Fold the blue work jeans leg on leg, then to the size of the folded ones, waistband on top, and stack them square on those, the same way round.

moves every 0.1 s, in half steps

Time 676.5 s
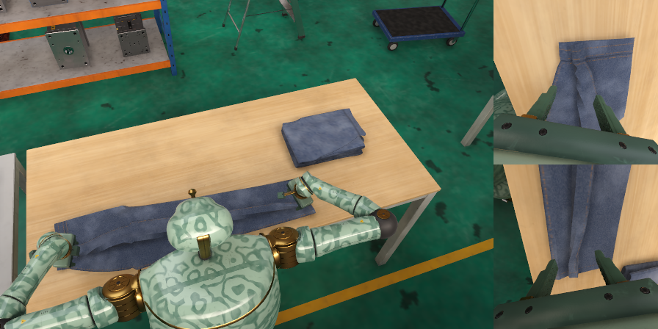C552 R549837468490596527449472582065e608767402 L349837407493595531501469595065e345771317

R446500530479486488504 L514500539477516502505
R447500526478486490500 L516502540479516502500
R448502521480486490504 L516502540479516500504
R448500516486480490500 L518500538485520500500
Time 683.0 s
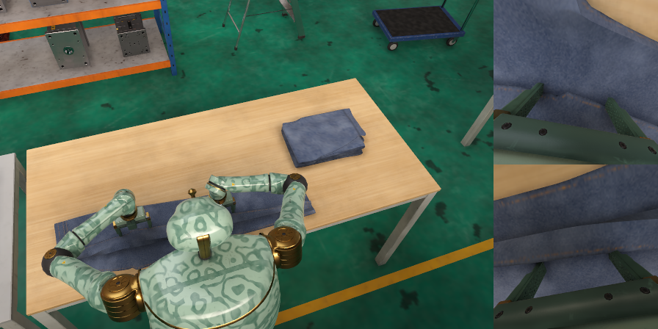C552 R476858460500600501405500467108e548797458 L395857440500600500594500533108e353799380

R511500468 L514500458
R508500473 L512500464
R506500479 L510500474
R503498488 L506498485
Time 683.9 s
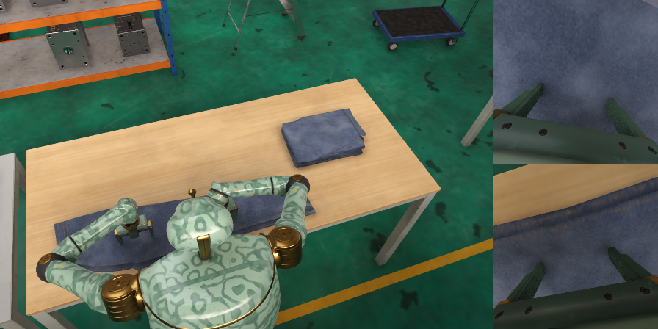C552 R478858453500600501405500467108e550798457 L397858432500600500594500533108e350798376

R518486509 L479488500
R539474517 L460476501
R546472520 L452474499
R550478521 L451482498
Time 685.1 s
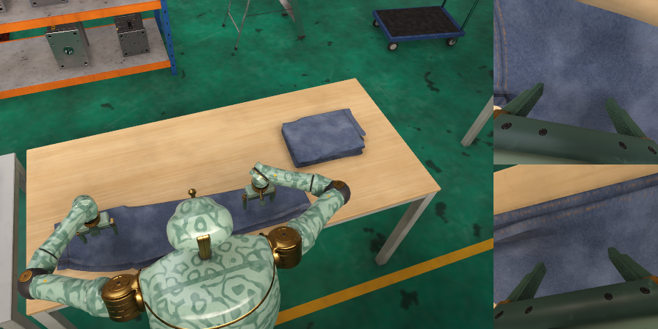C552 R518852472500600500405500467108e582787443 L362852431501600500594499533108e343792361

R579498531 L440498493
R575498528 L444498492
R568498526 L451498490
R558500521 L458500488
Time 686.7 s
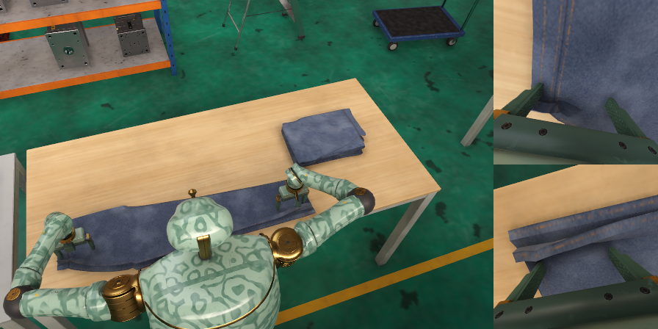C552 R551858475500600500406500467108e598775427 L342858418500600500594500533108e341789346

R511500470 L511500470
R511500470 L511500470
R511500468 L511498470
R511500470 L510498472
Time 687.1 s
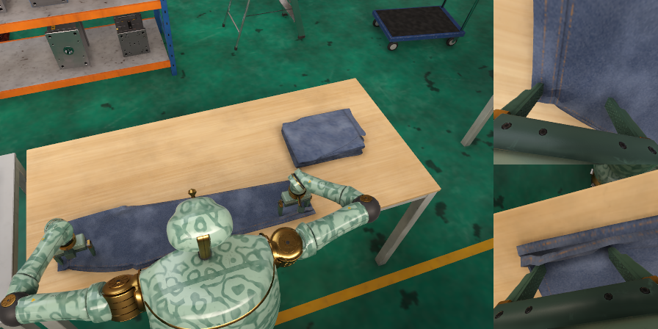C552 R553858468500600500406500467108e601776421 L345857410500600500594500533108e341787340

R510500472 L510500472
R510500474 L510500474
R507496475 L509496477
R507492477 L508492479
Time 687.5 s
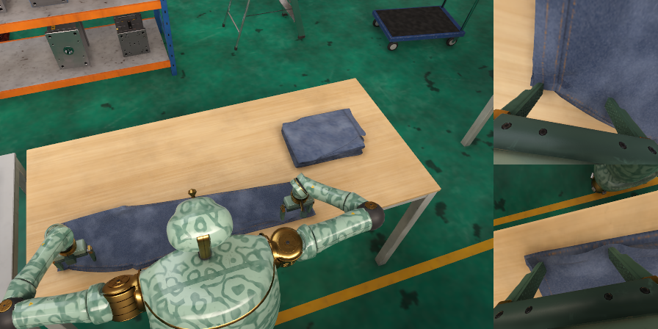C552 R555858463500600500406500467108e604777415 L347857406500600500594500533108e341784335

R507486481 L506488481
R506482485e509496482 L505484483
R504480493e505486491 L505480489e498490491
R503478497e501480498 L504478493e498492491
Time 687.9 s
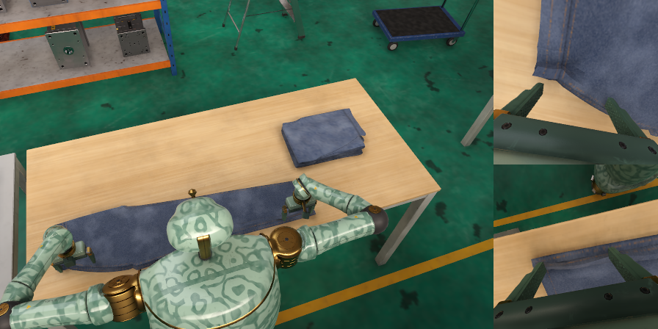C552 R556854460500600501406500467108e605776411 L348854402500600500594500533108e341781332

R501476498e500478500 L503478497e498492493
R500474500e500474500 L502476499e499494498
R500472500e500472500 L505474497e499492496
R499466502e498466499 L505466497e501492498
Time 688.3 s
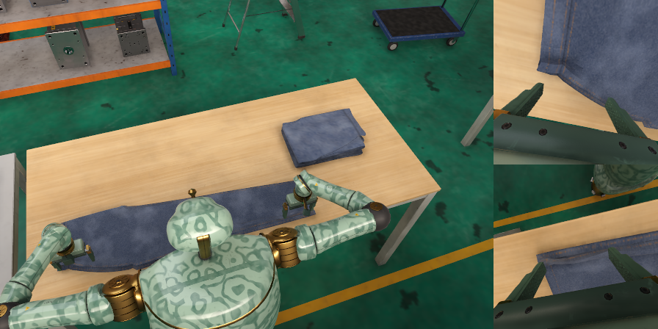C552 R556848460500600500406500467108e606771411 L349848402500600500594500533108e341779330

R500468500e498468499 L504470499e499492496
R498484499e501484498 L500486500
L500496500
hold
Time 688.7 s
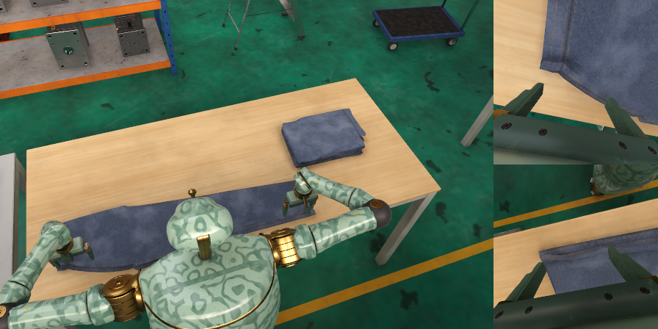C552 R556845460500600500406500467108e605767411 L349845401500600500594500533108e341778330

R502498501
R502498501500506500500 L498500501
R501498504500520500500 L494498505
R502498509500534500495 L493498509500500500496
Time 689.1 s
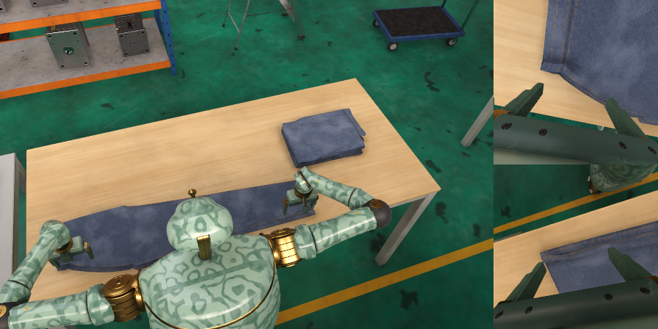C552 R556845460500600500403500477108e605767411 L348845402500600500594500533108e341778330

R502498513499546502500 L490498514501500498500
R504498516499556502496 L485496515501500498495
R503496518498560501500 L485496516501500498500
R503496518498562501495 L485498516502500499496
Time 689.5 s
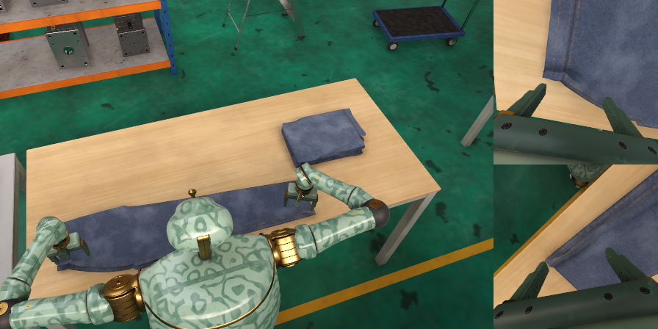C552 R557844464499600499402499520094e605770413 L345844406502600500594498533095e340780333

R503498520498564501500 L483498516502500499500
R503498518499564502495 L483498516501500498495
R503498518499562502500 L484498518
R503498520498562501496 L483498516501500498495
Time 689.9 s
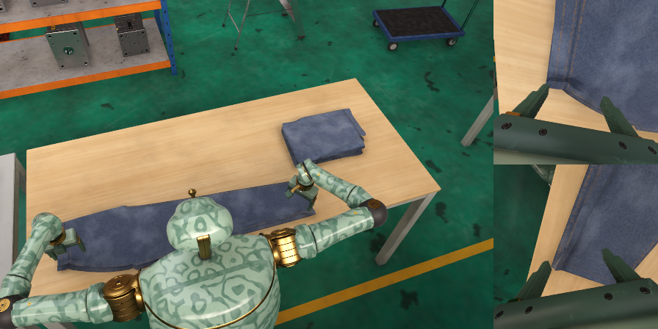C552 R558844468497600498423499564085e604772415 L342844410503600501594497533084e340782336

R503498520498564501500 L483498516
R503500518500562500495 L483498516501500498495
R503500518500562500500 L483500516
R503500518498564501500 L483500516502500499500
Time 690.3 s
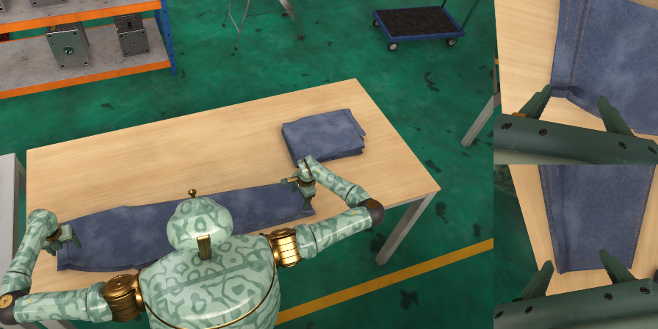C552 R558844473496600498462500593080e603775417 L338844414505600501594495533080e340783340

R503500518496564501500 L482500518
R503500518496562501495 L482500518501500498495
R503500520496562501500 L483500516
R503500518496562501497 L483500516
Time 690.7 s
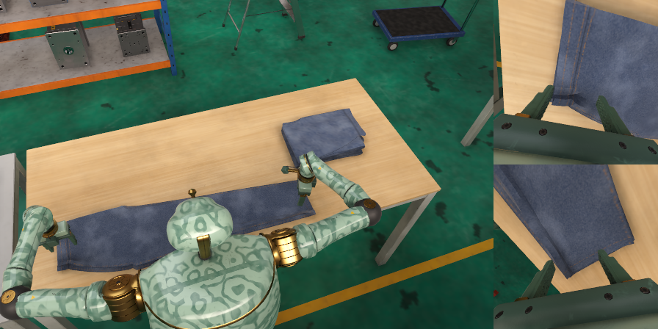C552 R559844477494600496510504599072e602778419 L334844418506600502594494533075e340785344

R503502518496562499500 L481500515502500499500
R503502518496564499500 L481500515502500499495
R503502520496564501500 L482502518501500498500
R505502520496562501495 L482502518
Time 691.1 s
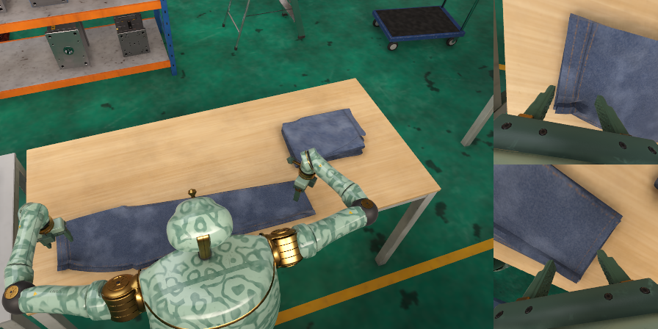C552 R560845481493600495556508583067e601781421 L330845422508600502594492533070e340787348

R503504520496562501500 L480502517501500498500
R503504518496562499500 L481502515502500499496
R503504518496560499500 L483502514
R504502516498552499497 L484502512500500500500
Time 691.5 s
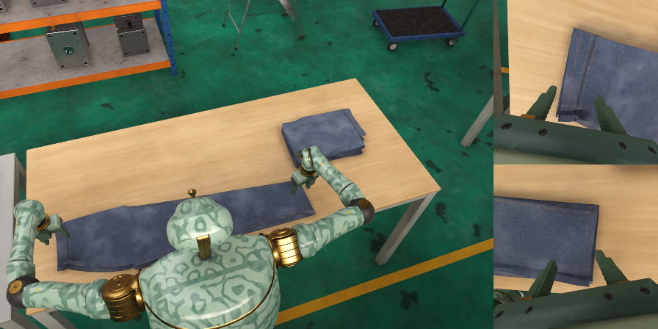C552 R560846485491600496587510548064e599785423 L325845425509600503594490533066e341788353

R502502513498542499500 L487502511
R502502509498528499500 L491500508
R501500502500512500500
hold
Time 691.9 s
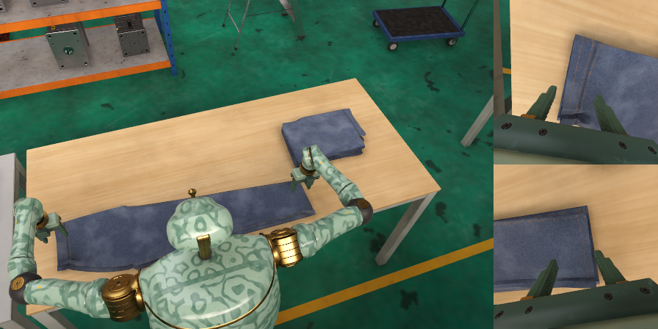C552 R560846487491599496594510532064e598786424 L324845427509600503594491533066e342789356

hold
L501500498501498498500
hold
L500498500500500500500
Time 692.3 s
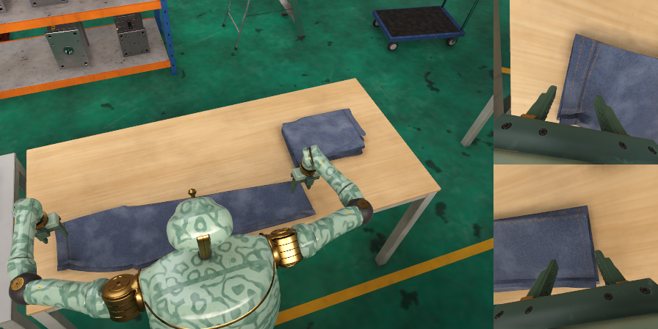C552 R560846487491600497594510533064e599786424 L324845426510599503594490533066e341789355

R502502499 L500498500
R505510497
R509518496500500500503
R514526496
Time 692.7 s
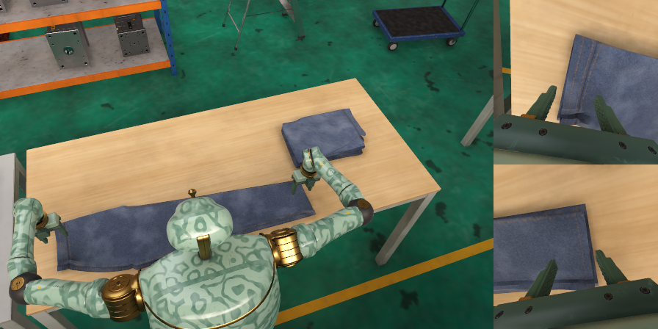C552 R562849486491600497594510533067e599786424 L324845427509599503594490533066e342789356

R514528496
R512528495
R507526498
R502524499
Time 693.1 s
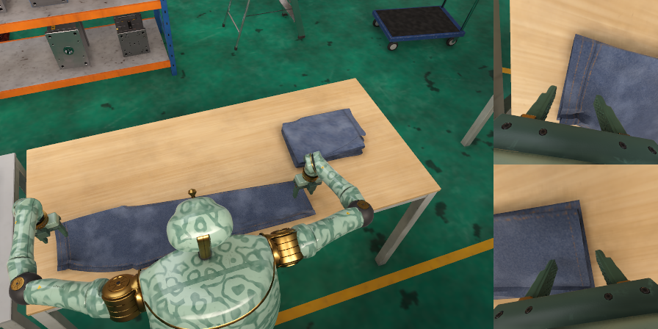C552 R564856486491599496594510533067e599787423 L324845427509599503594490533066e342789356

R501522498
R501518498
R500514500
R500510500
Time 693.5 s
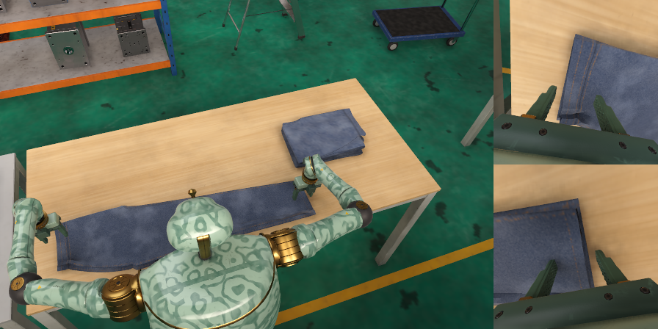C552 R564860486491599496594510533067e599788423 L324845427509600503594490533066e342789356

R500506500e499496502
hold
hold
L500500500
hold
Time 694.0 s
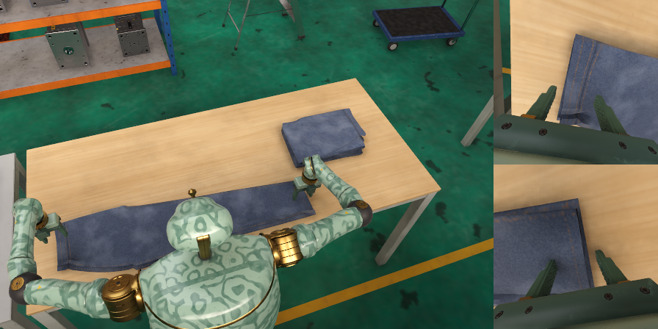C552 R564860486491600497594510533067e599788423 L324845426510599503594490533066e342789356

R499504498500500500495
R497504497
R493504496500500500494
R491504495
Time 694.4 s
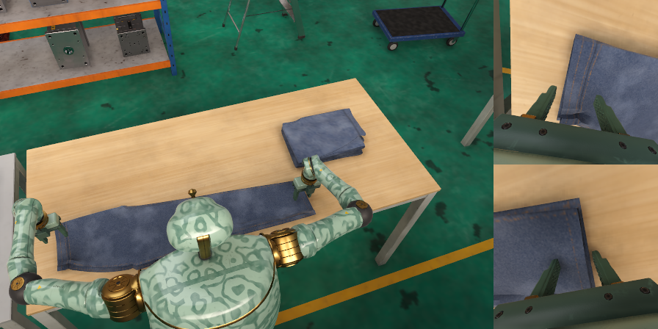C552 R563860485492600497594509533056e599788423 L324845427509600503594490533066e342789356

R490502497499500504494
R488502497
R493504496499498504493
R491504495498498506500
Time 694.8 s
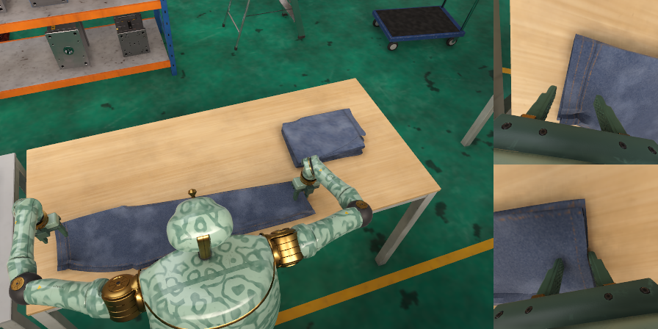C552 R562860485489599496594511533044e598788423 L324845426509599503594490533066e342789356

R491502495498500506493
R489504495496500505500
R490504497496500505495
R488504497498500508500
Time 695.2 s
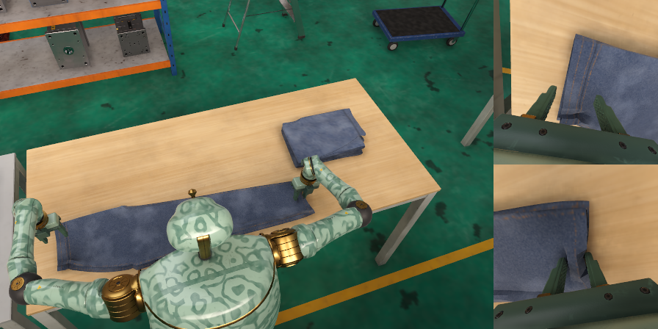C552 R561860484487599495593514532032e598788424 L324845426509600503594490533066e342789356

R490504497497500510493
R488504497497500512500
R488504497497500512493
R487504496497498512500
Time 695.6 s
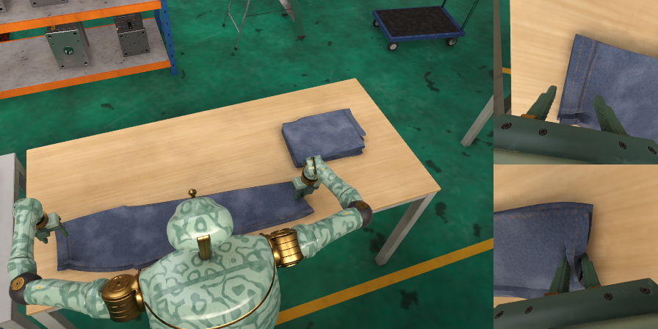C552 R560860484480598493592521532020e599788423 L324845426509600503594490533066e342789356

R488504497497498510493
R488504497
R490502497499500502493
R492502498500500500493
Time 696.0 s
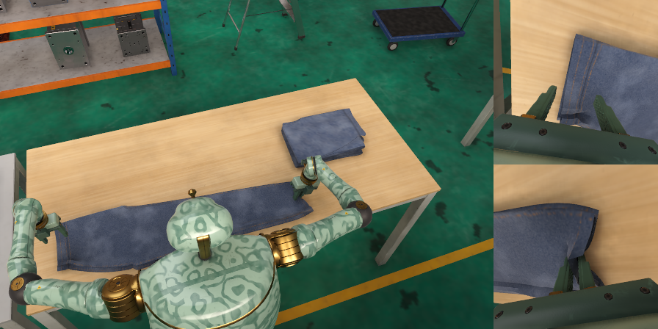C552 R558859483477597492591525532011e598789423 L324845426509599503594490533066e342789356

R496506499500500500495
R497506497499500502495
R499506498499500502495
hold
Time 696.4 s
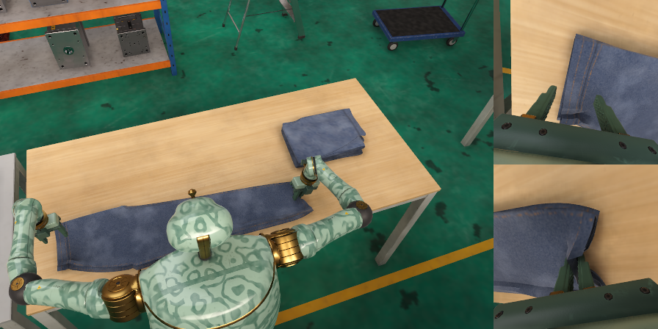C552 R557859483476597492591525532009e598789423 L324845426510599503594490533066e342789356

hold
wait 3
R496494499
R494480498
R492468498
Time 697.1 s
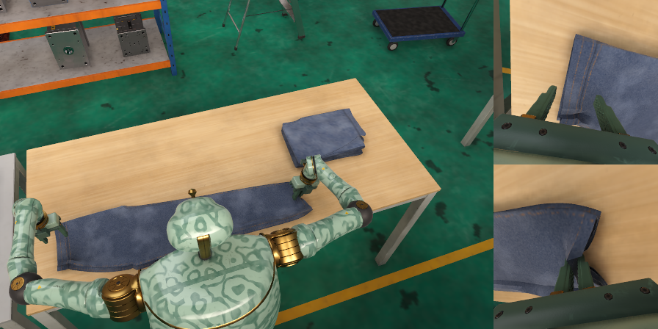C552 R557857483476597491591525532009e599788423 L324845427509600503594490533066e342789356

R491460495
R487454494
R483450493
R477444493
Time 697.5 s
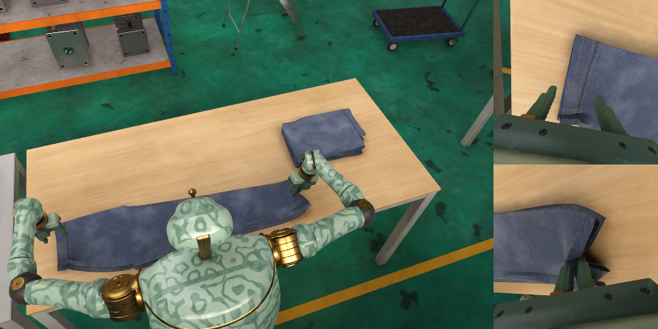C552 R554848482476597492591525532009e600784423 L324845427509600503594490533066e342789356

R476444491
R485464494
hold
R500498500
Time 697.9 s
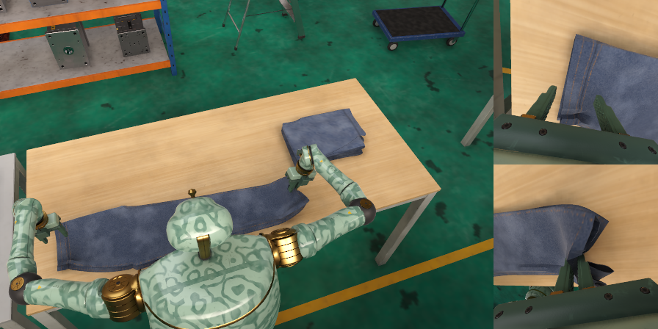C552 R550840481476597492591525532009e600783423 L324845427509600503594490533066e342789356

hold
hold
R493486496501500498500
R485470494501500496500
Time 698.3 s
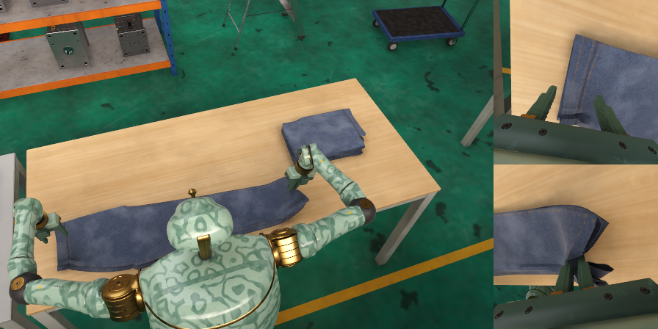C552 R550839481477597492591525532009e600783423 L324845427509600503594490533066e342789356

R476456491501500496500
R468448489501500496500
R462446487502500494500
R454448485502500494500
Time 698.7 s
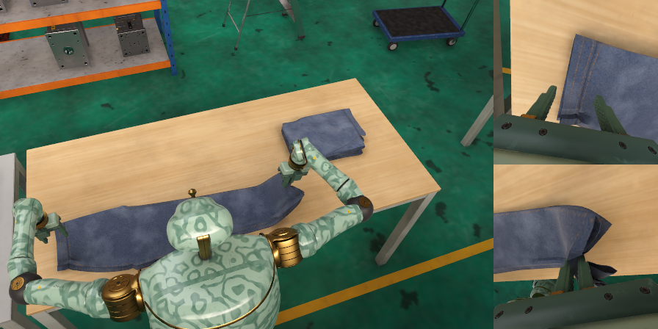C552 R542827478481598494593520532009e598783426 L324845427509600503594490533066e342789356

R449452483502500494500
R445458482502500494500
R441464481502500492500
R438468478503500490500
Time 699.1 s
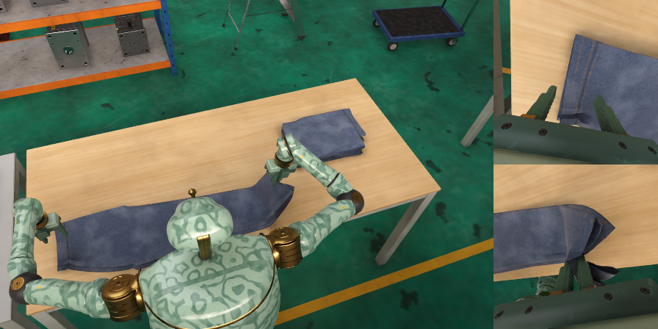C552 R529818474487599496594513532009e592785433 L324845427509600503594490533066e342789356

R428470475503498488500
R418470472503498488500e441486560
R411474470503500488500e434470562
R409478470503500488500e431460559
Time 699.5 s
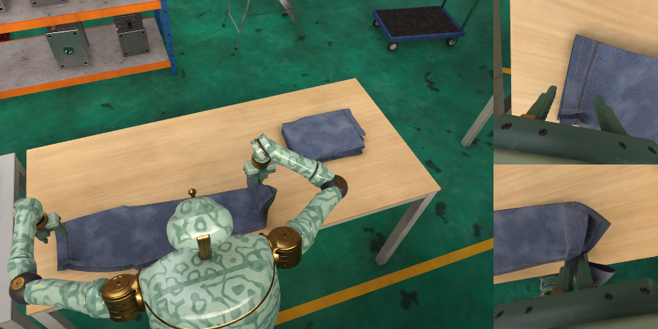C552 R511812468497600499594503533008e580782446 L324845427509600503594490533066e342789356

R413482471503500488500e426458554
R417486472503500488500e420458548
R420496473504500487500e415466542
R426504475506500487500e415468534
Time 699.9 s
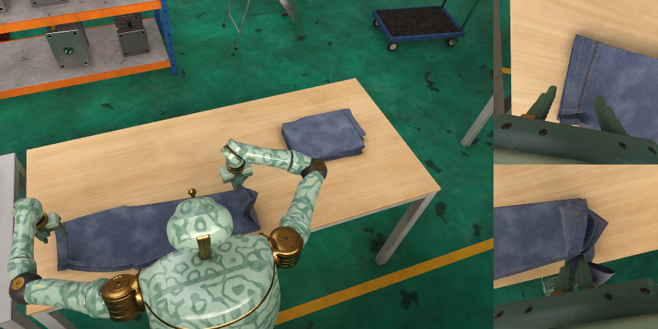C552 R495810463506600501594493533008e561773457 L324845427509600503594490533066e342789356

R430512476505500489500e419478527
R432518476503500488500e417482522
R434524477503500488500e412490516
R434528477505498489500
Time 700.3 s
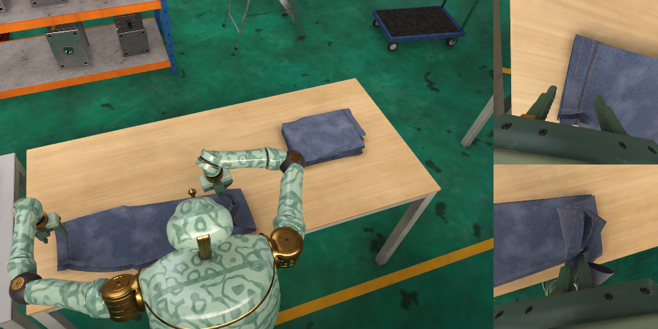C552 R478815457518598505593482532008e542769462 L324845427509600503594490533066e342789356

R438532478505498489500
R442534479505500489500e415496500
R443534481505500489500e420494496
R447532481503500488500
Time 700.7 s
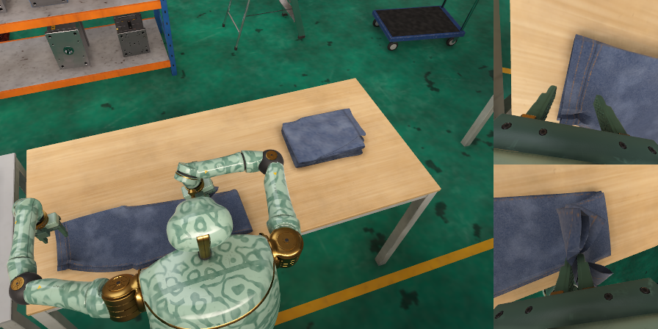C552 R465823453527596509591472532008e523769462 L324845427509600503594490533066e342789356

R449534481503500488500
R451540484505500491500
R454542485504500493500
R457544483504498493500
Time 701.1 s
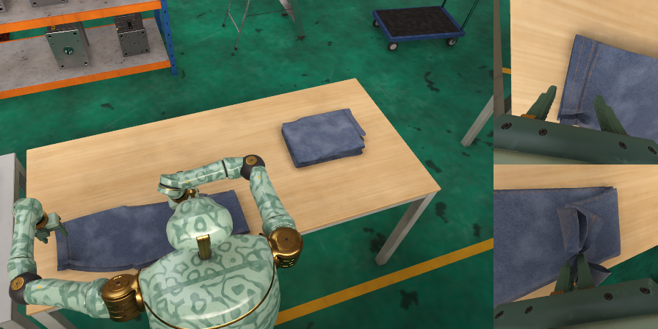C552 R454832449534593511588464531008e508772459 L324845427509600503594490533066e342789356

R459546484505498491500
R462546487503500490500e439514472
R464544488502500492500
R466542488503500497500
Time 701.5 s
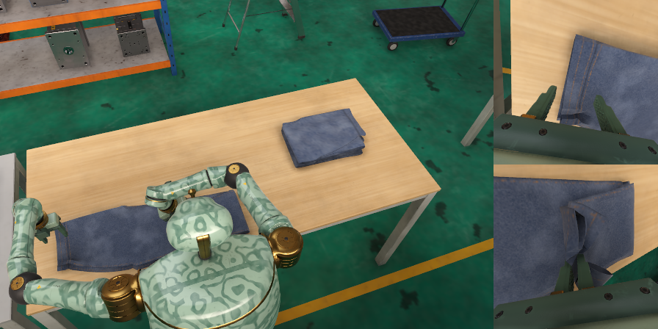C552 R445843446541590513585457530008e494776453 L324845426509600503594490533066e342788356

R472540490
R476536491
R481528493
R487520494500500500500
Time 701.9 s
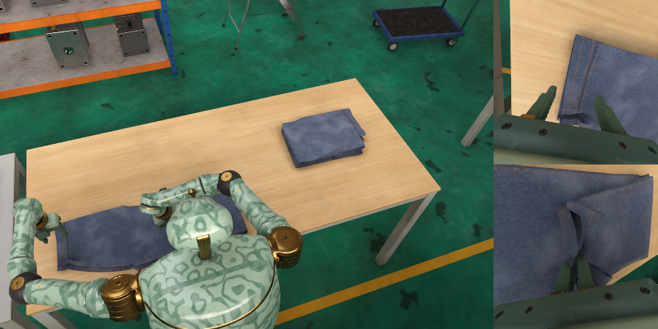C552 R441850445541590514585457530008e488782449 L324845427509600503594490533066e342788356

R492510498
hold
hold
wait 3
R489504495
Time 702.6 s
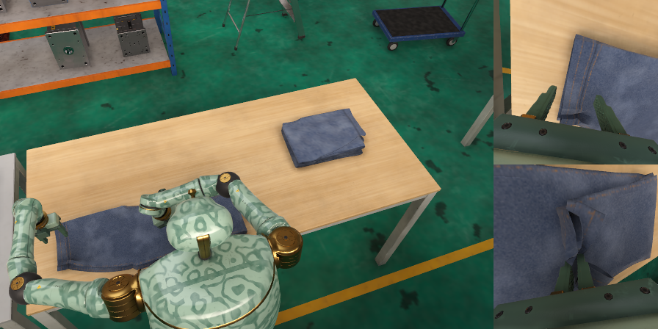C552 R440851445541590514585457530008e487783448 L324845427510599503594490533066e342788356

R478508490499500502500
R474508488499500504500
R477506491498500506500
R481506493498500506500
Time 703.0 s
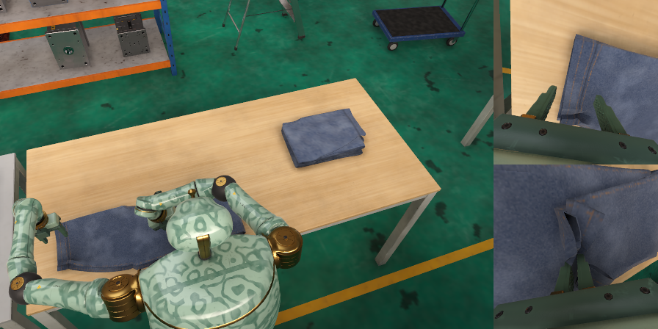C552 R435853443539591513586459530008e483785445 L324845427509599503594490533066e342788356

R483504493498500506510
R483502493496500513509
R485502494494500521516
R489502495493500525500
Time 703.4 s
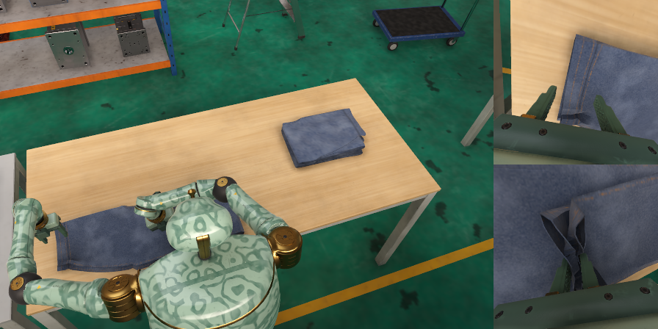C552 R431854441530595510590469531029e485787446 L324845426510599503594490533066e342788356

R489502495493500525519
R487502496491498523500
R485504494493498519514
R485504494495500517500
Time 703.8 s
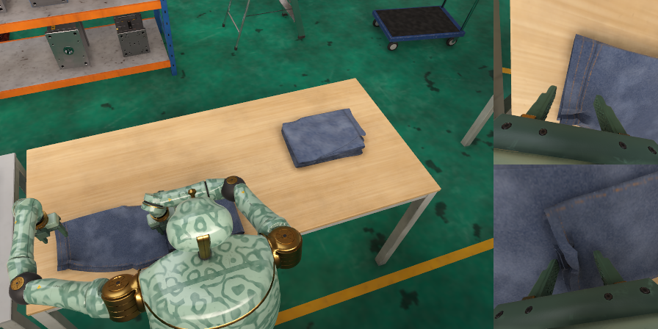C552 R428855440513599504593486533062e492792449 L324845427510599503594490533066e342788356

R483506493496500515514
R483506495494500515500
R481504493494500515500
R479502492497500512500
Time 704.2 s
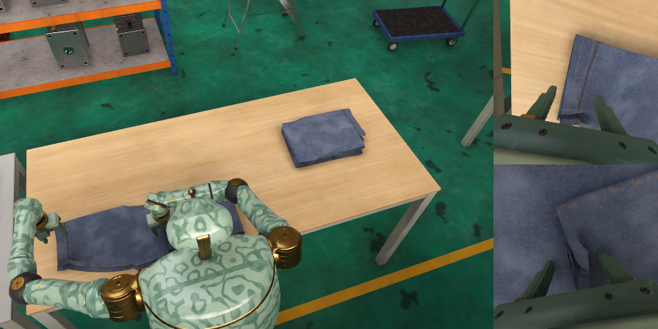C552 R425856439503600500594497533076e495796450 L324845427510599503594490533066e342788356

R479502492
R477500491
R474500490
R472500490e472506482
